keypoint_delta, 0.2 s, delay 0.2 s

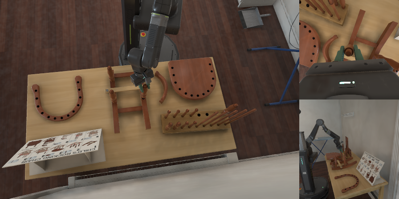R 53 1084 418, 20 93 -32, -85 0 -53, 30. Base. Camera 1303, 7 95 31, 100 -7 0

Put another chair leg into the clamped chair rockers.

R500523502475499484524499515 B500500500
